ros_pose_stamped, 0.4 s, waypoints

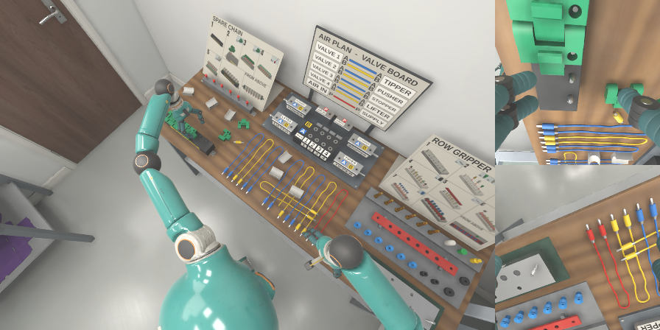R 372 11 1088, 0 0 -100, 0 100 0, 126, tips 0 -75 146, 12 74 147, -12 74 147. L 235 721 957, 14 -32 -94, 93 36 2, 68, tips 0 43 145, 12 -42 147, -12 -42 146. Base. Camera 203 96 1905, 14 34 -93, 86 -51 -6
right_pose: {position: {x: 0.3716, y: 0.0109, z: 1.0878}, orientation: {x: 0.001, y: 1.000, z: 0.000, w: 0.000}}
right_gripper: {position: 0.1261}
right_thumb: {thumb_x: 0.0000, thumb_y: -0.0749, thumb_z: 0.1456}
right_index: {index_x: 0.0115, index_y: 0.0736, index_z: 0.1467}
right_middle: {middle_x: -0.0115, middle_y: 0.0736, middle_z: 0.1467}
left_pose: {position: {x: 0.2347, y: 0.7208, z: 0.9571}, orientation: {x: 0.559, y: 0.809, z: -0.094, w: 0.152}}
left_gripper: {position: 0.0680}
left_thumb: {thumb_x: 0.0000, thumb_y: 0.0434, thumb_z: 0.1451}
left_index: {index_x: 0.0115, index_y: -0.0418, index_z: 0.1465}
left_middle: {middle_x: -0.0115, middle_y: -0.0416, middle_z: 0.1465}
base: {forward: 0.0000, left: 0.0000, turn_left: 0.000}

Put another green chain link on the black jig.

right_pose: {position: {x: 0.3719, y: 0.0108, z: 1.0876}, orientation: {x: 0.001, y: 1.000, z: 0.000, w: 0.000}}
left_pose: {position: {x: 0.3137, y: 0.6802, z: 0.9552}, orientation: {x: 0.550, y: 0.833, z: -0.030, w: 0.044}}
left_gripper: {position: 0.0683}
left_thumb: {thumb_x: 0.0000, thumb_y: 0.0430, thumb_z: 0.1451}
left_index: {index_x: 0.0115, index_y: -0.0422, index_z: 0.1465}
left_middle: {middle_x: -0.0115, middle_y: -0.0420, middle_z: 0.1465}
